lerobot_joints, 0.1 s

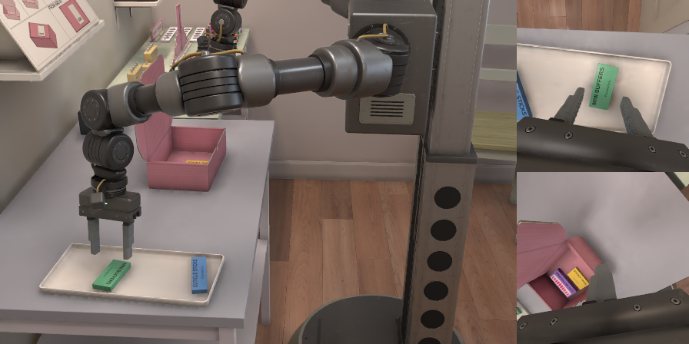R joints 107 38 -108 120 -65 -4 21, 510 -204 150, 24 17 -96, -46 -85 -26, 0. L joints 99 43 -120 74 -72 4 22, 586 477 65, 3 17 -99, 99 -16 0, 60. Torso joints 682. Base. Camera 149 1578 798, 11 -89 -44, -99 -12 -2
{"right_j1.pos": 107.2, "right_j2.pos": 38.0, "right_j3.pos": -108.0, "right_j4.pos": 120.3, "right_j5.pos": -65.4, "right_j6.pos": -4.1, "right_j7.pos": 20.9, "right_grip.pos": 0, "left_j1.pos": 99.4, "left_j2.pos": 42.5, "left_j3.pos": -120.4, "left_j4.pos": 73.8, "left_j5.pos": -72.4, "left_j6.pos": 4.0, "left_j7.pos": 22.0, "left_grip.pos": 54, "t1.pos": 682.1, "forward.pos": 0.0, "left.pos": 0.0, "turn_left.pos": 0.0}

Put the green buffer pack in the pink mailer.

{"right_j1.pos": 107.3, "right_j2.pos": 38.1, "right_j3.pos": -108.0, "right_j4.pos": 120.4, "right_j5.pos": -65.5, "right_j6.pos": -4.0, "right_j7.pos": 21.0, "right_grip.pos": 0, "left_j1.pos": 96.9, "left_j2.pos": 41.8, "left_j3.pos": -122.2, "left_j4.pos": 72.9, "left_j5.pos": -68.5, "left_j6.pos": 3.5, "left_j7.pos": 22.5, "left_grip.pos": 52, "t1.pos": 681.3, "forward.pos": 0.1, "left.pos": 0.0, "turn_left.pos": 0.0}
